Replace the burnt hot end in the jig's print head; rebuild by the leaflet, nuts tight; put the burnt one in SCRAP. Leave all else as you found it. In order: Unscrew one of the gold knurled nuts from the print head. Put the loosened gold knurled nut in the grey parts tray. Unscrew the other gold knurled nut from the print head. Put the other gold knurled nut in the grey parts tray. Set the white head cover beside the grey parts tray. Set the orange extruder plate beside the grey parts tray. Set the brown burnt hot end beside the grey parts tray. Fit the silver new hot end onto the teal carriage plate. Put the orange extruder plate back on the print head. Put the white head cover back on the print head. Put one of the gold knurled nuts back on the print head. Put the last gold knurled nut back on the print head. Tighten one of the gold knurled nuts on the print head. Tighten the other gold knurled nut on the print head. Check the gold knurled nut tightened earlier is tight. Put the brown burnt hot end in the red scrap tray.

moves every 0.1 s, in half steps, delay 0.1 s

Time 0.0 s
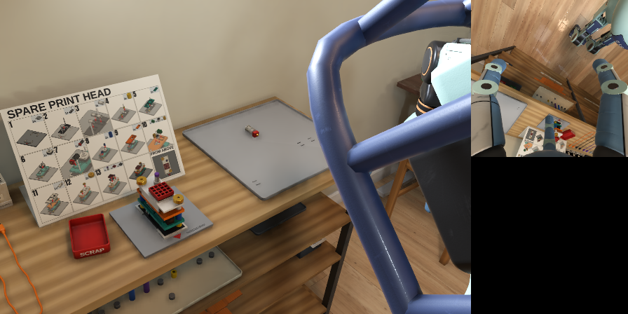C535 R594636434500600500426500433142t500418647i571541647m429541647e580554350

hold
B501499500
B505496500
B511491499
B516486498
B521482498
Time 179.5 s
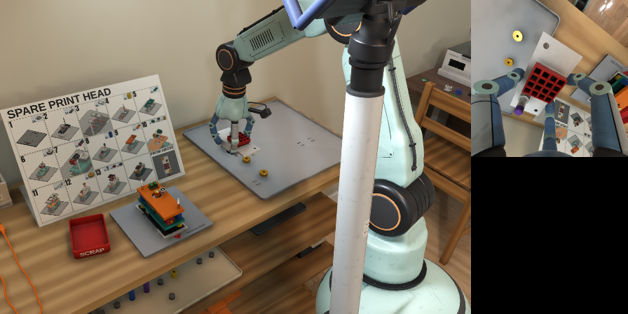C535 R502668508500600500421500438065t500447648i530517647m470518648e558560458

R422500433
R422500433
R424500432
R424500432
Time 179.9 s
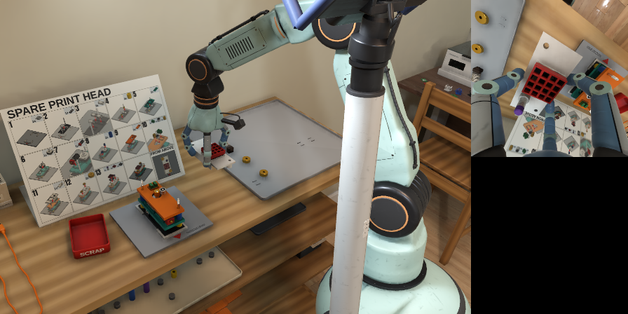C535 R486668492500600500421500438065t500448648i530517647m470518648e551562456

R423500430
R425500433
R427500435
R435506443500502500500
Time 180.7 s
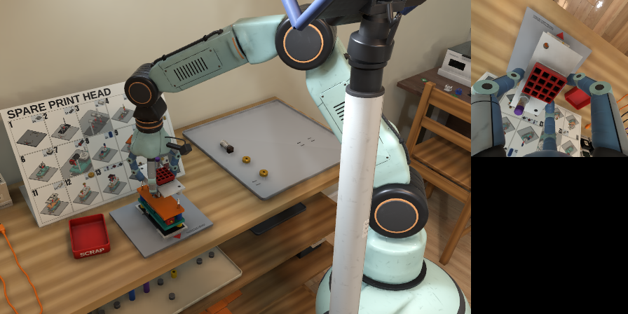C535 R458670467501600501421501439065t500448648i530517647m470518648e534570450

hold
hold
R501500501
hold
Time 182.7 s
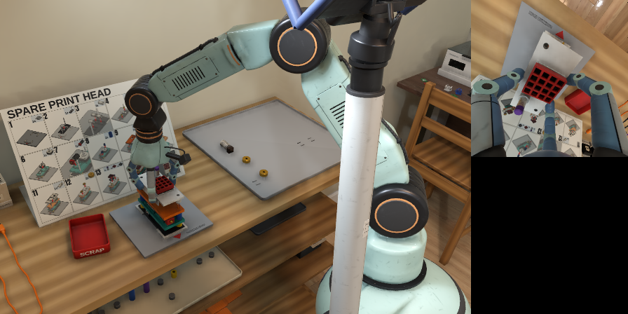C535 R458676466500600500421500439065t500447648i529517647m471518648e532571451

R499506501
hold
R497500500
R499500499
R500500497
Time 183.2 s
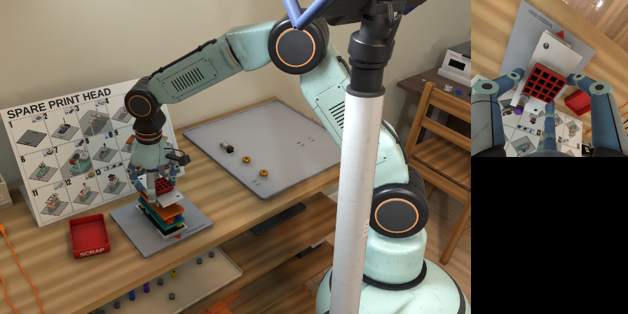C535 R458677466500600500421500438064t500447648i529517647m471518647e532572451

R501500496
R503500497
R503500500
R501502501
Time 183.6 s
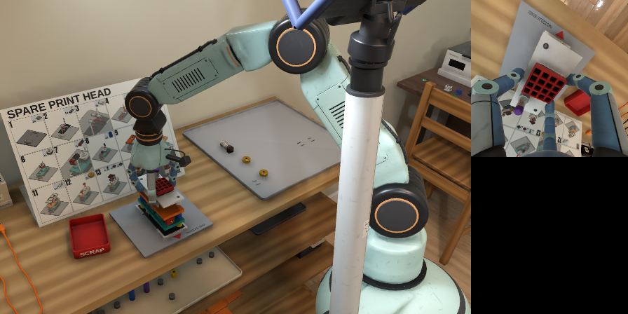C535 R458677466500600500422500438064t500447648i529517647m471517647e532572450

R501502501
R500502503
hold
R499500501
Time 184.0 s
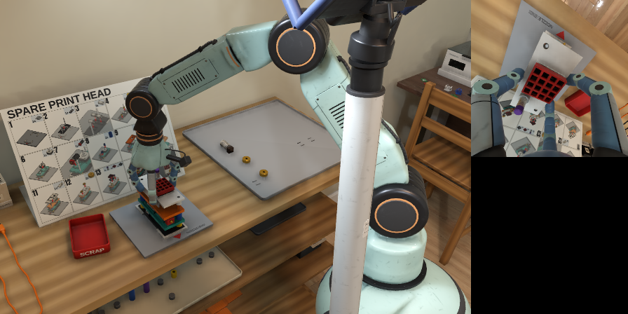C535 R458678466500600500422500438064t500447648i529517647m471518647e532572451

R497500500
hold
R500502500
R501502499
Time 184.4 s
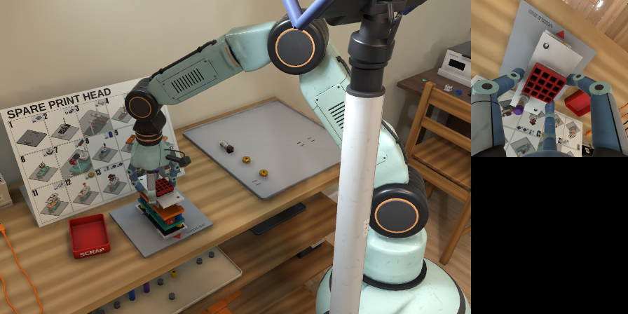C535 R458678466500600500421500438064t500447648i529517647m471518647e532572451

hold
hold
R501500501
R501502501
R501504501
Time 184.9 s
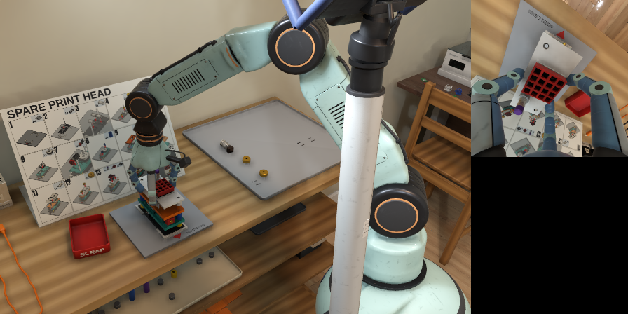C535 R458678467500600500422500438064t500447648i529517647m471518647e532572451

R500508500
hold
hold
hold
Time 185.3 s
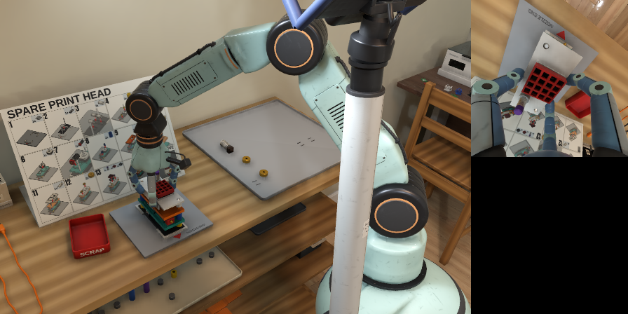C535 R458680467500600500422500438064t500447648i529517647m471518647e531573451

R500502500
R500506500
R500506500
R500506500
hold
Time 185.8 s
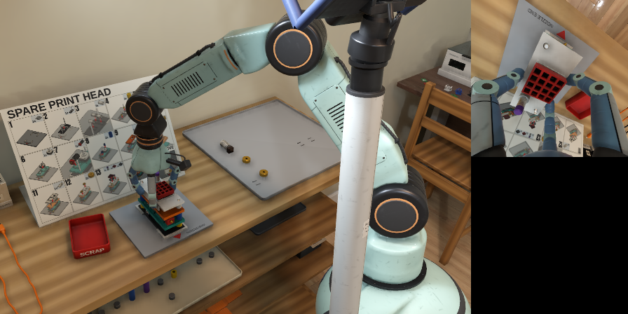C535 R458681467500600500422500438064t500447648i529517647m471518647e531573451

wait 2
Rt500502499i502501500m498500499
Rt500501500i501500500m499500500
R499498499t500500501i500499500m500500501
R499496499t500498500i501500500m499501500
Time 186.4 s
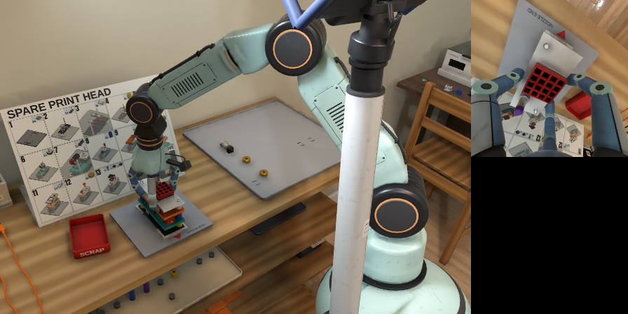C535 R458681467500600500422500438066t500447647i530518647m470518647e531573451

R500496500t500496500i504501500m497502500
R500494500t500488499i517509499m484508499
R500490500t500484499i523513499m477512499
R500490500t500490499i519511499
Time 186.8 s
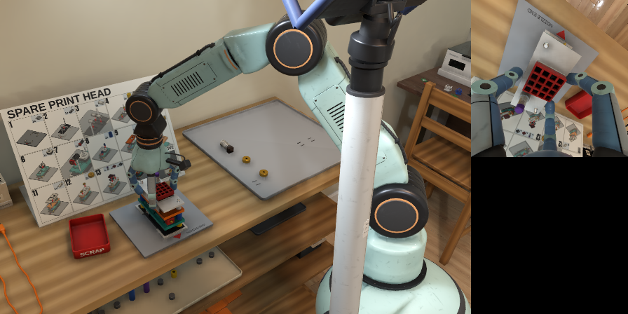C535 R458680466500600500421500438076t500442648i534520647m466521647e531573451

R500490500t500499499i510506500m489506499
Rt500506500
R500498500t500507500
hold
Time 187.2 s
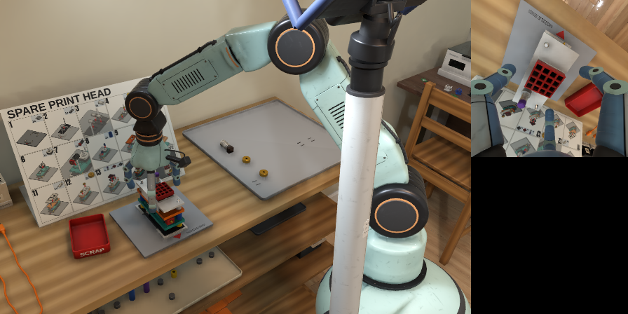C535 R458678466500600500421500438109t500434647i553531647m448530647e532572451

hold
hold
R500488500t500505500i495497500m505497500
R500474500t500511500i490494500m510494500
R503452500i490494500m510494500
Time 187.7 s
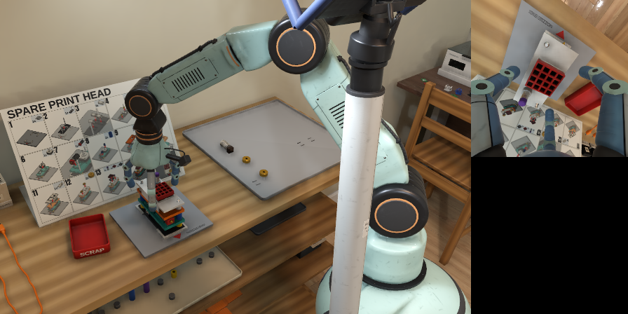C535 R458676466500600500421500438101t500441647i551529647m450529647e532572451

R507436504500498500500t500508500i490494500m510494500
R532444524500494500500t500505500i490494500m510494500
R563466547500490500500t500504500i490494500m510494500
R580484561500488500500t500508500i489494500m510494500
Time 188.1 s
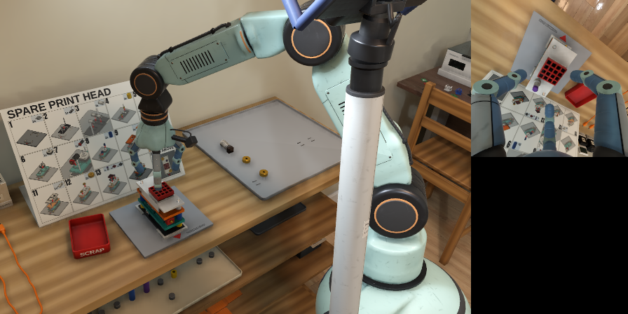C535 R463665470500600500423500436075t500451647i538522647m462522647e538567450

R585494563499488499500t500512500i489494500m510494500
R585500563499488499500t500512500i489494500m510494500
R583500564501486499500t500513500i490494500m510494500
R583500564501486499500t500513500i495497500m504497500
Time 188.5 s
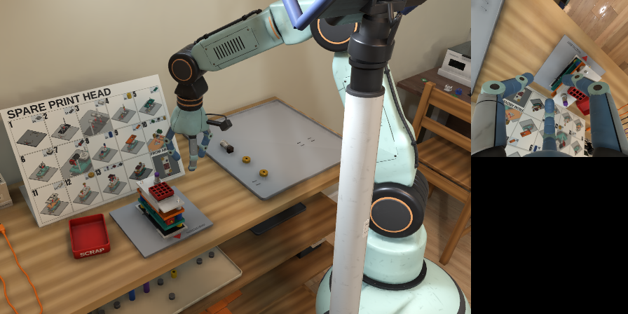C535 R479664482499600499429499430052t500462647i527516647m472516647e550561452

R585500563501488499500t500506500i496498500m504497500
R585500563501488499500t500506500
R585500565501486499500t500503498i494497498m506497498
R585500565500488497500t500502499i499499499m501500499
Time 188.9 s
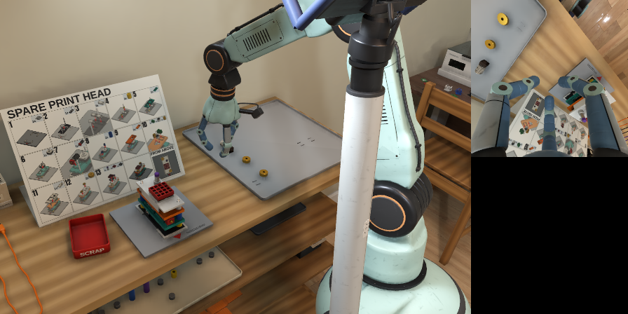C535 R499664499499600500438499422034t500474647i521513647m478512647e560558454

R586500564500488497500t500501500i501500500m500501500
R585504563501486499500i502501501
R582514560501486499500m499500501
R570532554501490499500
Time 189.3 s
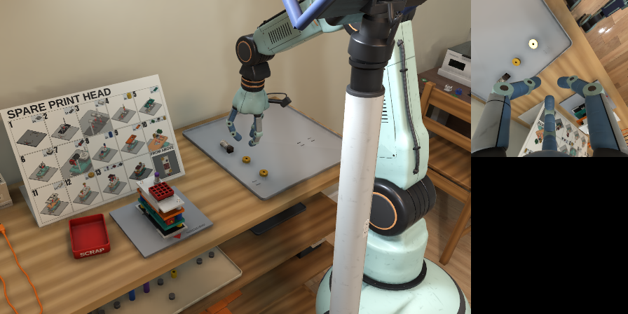C535 R518664513499600500446499416032t500476647i520512647m479512646e565557455

R561552547501492499500
R542572534501494499500
R525584520501496499500
R510582510
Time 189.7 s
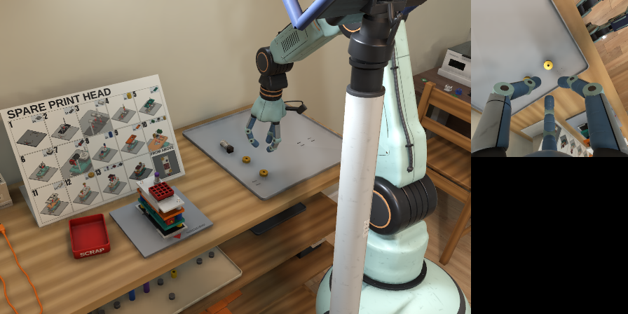C535 R529677522500600500451499413032t500476647i521512647m479512647e565559463

R504574501
R500554500
R499532499
R499514499
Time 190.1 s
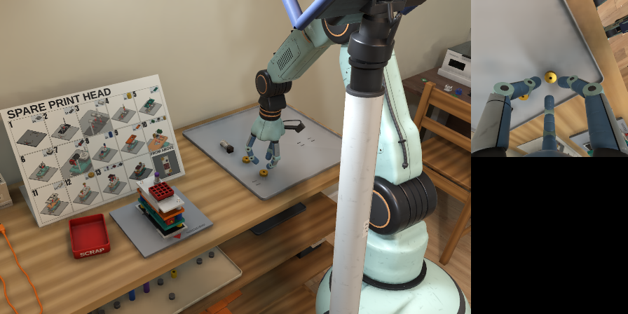C535 R530691523500600500451500413032t500476647i521512647m479512647e561565471

hold
R500502500
hold
hold
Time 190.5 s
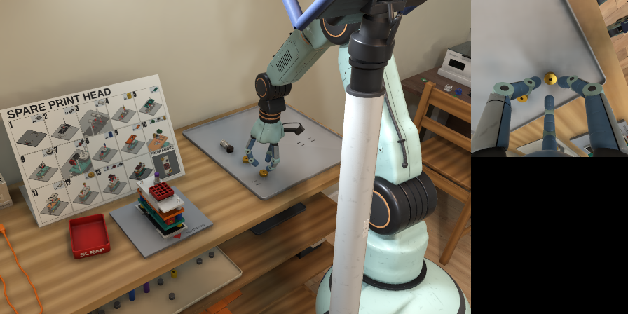C535 R530693523500600500451500413032t500476647i521512647m479512647e560566472

hold
R501506499
R503516497
R501526499
R500532500
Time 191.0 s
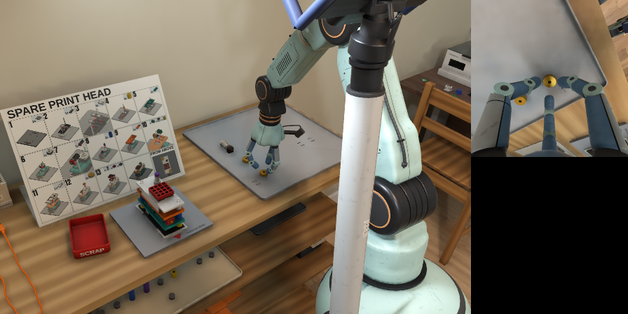C535 R531695522500600500451500413032t500476647i521512647m479512647e559566473

R500528500
R500518500
R500510500
hold
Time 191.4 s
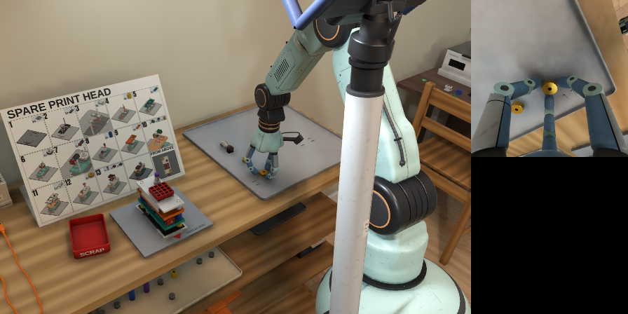C535 R531700522500600500451500413032t500476647i521512647m479512647e558569476

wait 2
Rt500505500i495497500m505498500
hold
Rt500505500i495497500m505498500
Rt500505500i495497500m505497500
